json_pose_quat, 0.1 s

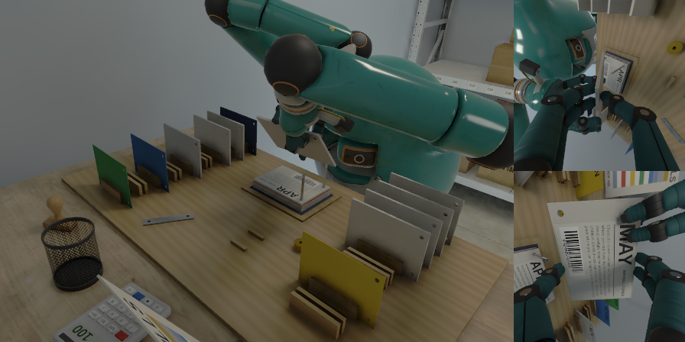R 397 28 197, 80 4 -60, 60 -2 80, 99, tips 0 -59 146, 12 58 147, -12 58 147. L 432 85 229, -63 -35 -69, 73 1 -68, 4, tips 0 10 145, 12 -12 146, -12 -11 147. Base. Camera 962 488 512, -62 -62 -48, -71 70 2
{"right": {"position": [0.397, 0.028, 0.197], "rotation": [0.300, 0.632, 0.634, 0.329], "gripper": 0.099, "thumb": [0.000, -0.059, 0.146], "index": [0.012, 0.058, 0.147], "middle": [-0.012, 0.058, 0.147]}, "left": {"position": [0.432, 0.085, 0.229], "rotation": [0.137, -0.601, -0.696, 0.369], "gripper": 0.004, "thumb": [0.000, 0.010, 0.145], "index": [0.012, -0.012, 0.146], "middle": [-0.012, -0.011, 0.147]}, "base": [0.000, 0.000, 0.000]}

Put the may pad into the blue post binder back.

{"right": {"position": [0.393, 0.024, 0.193], "rotation": [0.287, 0.639, 0.641, 0.315], "gripper": 0.084, "thumb": [0.000, -0.037, 0.147], "index": [0.012, 0.041, 0.148], "middle": [-0.012, 0.041, 0.148]}, "left": {"position": [0.439, 0.095, 0.239], "rotation": [0.131, -0.606, -0.701, 0.353], "gripper": 0.009, "thumb": [0.000, 0.015, 0.145], "index": [0.012, -0.016, 0.146], "middle": [-0.012, -0.015, 0.147]}}
